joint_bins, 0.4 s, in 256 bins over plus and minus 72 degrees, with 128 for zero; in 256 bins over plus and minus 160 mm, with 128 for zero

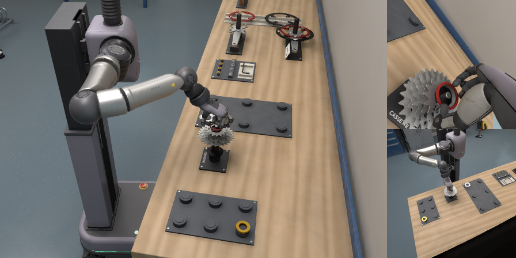R joints 72 101 114 132 -109 -65 47, 407 -314 139, -1 0 -100, 99 -17 -1, 23, tips 13 15 90, 13 64 91, 5 37 56, -8 34 50. Torso joints 776. Base. Camera 342 -1313 916, -1 79 -62, 100 1 0

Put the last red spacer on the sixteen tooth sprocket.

128 132 125 128 132 137 127 25 128 128 128 128 128 128 128 128 128 128 128 128 128 128 128 128
